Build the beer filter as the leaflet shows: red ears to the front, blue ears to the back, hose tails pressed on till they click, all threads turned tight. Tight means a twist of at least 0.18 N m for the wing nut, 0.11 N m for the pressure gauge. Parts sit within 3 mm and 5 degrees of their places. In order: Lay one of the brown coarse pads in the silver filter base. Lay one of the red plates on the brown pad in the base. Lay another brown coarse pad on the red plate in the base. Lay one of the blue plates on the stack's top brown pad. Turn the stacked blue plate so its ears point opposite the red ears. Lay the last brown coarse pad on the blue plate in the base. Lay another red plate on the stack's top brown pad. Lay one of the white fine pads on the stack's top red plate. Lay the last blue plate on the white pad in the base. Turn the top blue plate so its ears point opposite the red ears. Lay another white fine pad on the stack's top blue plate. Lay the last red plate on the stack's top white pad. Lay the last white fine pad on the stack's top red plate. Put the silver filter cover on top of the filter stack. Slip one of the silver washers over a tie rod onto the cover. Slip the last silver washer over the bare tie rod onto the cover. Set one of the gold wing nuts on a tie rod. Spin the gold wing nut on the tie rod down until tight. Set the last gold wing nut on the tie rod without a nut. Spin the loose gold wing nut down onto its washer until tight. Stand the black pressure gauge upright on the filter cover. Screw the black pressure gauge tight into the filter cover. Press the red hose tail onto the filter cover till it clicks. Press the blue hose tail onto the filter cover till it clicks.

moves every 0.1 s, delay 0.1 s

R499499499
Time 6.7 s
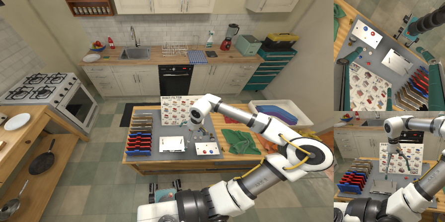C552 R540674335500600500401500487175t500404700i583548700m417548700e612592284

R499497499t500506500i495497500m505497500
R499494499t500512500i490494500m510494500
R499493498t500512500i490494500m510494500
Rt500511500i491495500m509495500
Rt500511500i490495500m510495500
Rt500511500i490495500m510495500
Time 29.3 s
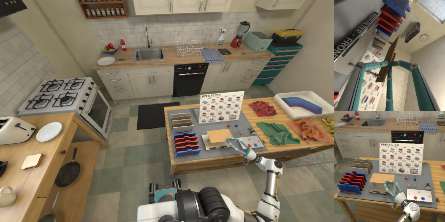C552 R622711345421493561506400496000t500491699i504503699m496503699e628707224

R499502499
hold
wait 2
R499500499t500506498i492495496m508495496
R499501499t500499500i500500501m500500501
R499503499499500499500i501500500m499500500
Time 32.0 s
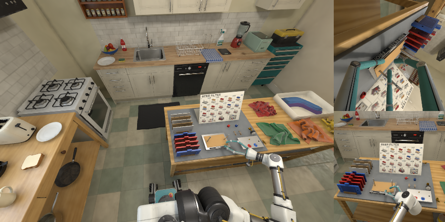C552 R626730341429544555465410526032t500478699i519511699m481511699e636690219

hold
R499499499
hold
R499495499498501500500
R499488498496501500500t500505499i494497499m506496499
R498474497490502500500t500502500i499499500m501499500
R497457495484503501500t500502499i497498499m503498499
R490446495479505501500t500507498i492495497m508495497e512468506
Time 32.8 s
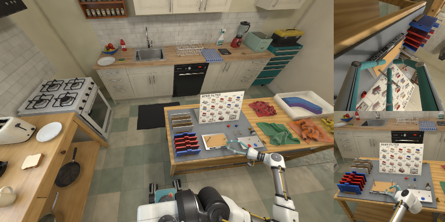C552 R626725340430548552466413534025t500480699i517510699m484509699e637685219

R480443496476505501500t500501500i498499500m502499500e511468506
R466447498474506501500t500505499i494496498m506496498e511469510
R453453499474505501500t500496502i505503503m494503503e511470514
R443457501474505502500i504503502m495503502e511472518
R438461501475505502500e510477521
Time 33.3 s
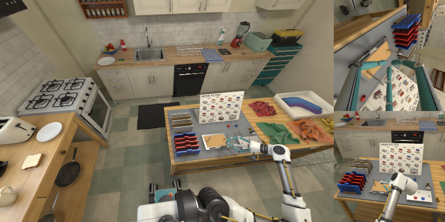C552 R614706339433563539470429563022t500482699i515508699m485508699e641673222

R436462502475506501500
R436463502476506501500
R435468502475506501500
R436478502475505502500e509480542
R436492502474505502500
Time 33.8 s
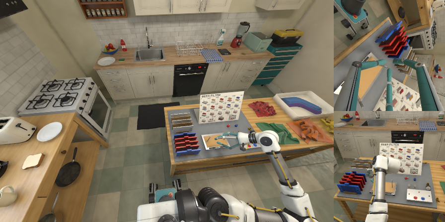C552 R590695339435573521476454585025t500481699i516510700m483510700e645664235

R435507501474506502500
R435519500474506502500
R435526499474506502500
R441528499476505502500
R449528499479505501500
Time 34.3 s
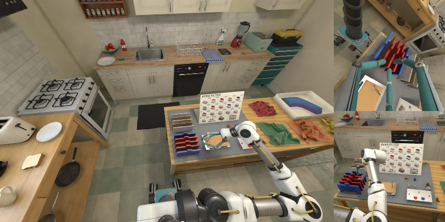C552 R566700337434575500483486598025t500481699i516510700m483510700e646657252

R462524499484504501500
R476518498
R488511498
hold
hold
